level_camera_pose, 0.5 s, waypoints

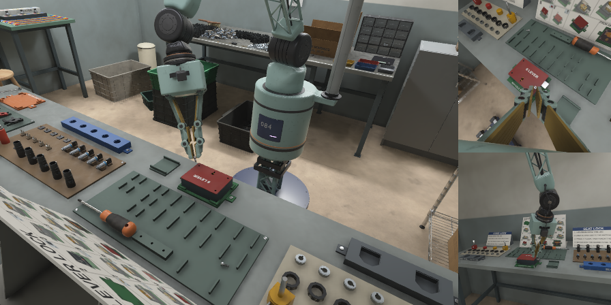R -79 451 673, 18 88 -43, -98 19 -3, 7. Base. Camera 1386, 3 56 83, 100 -5 0
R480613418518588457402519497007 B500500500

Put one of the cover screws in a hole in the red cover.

R483615419511590459403500474000
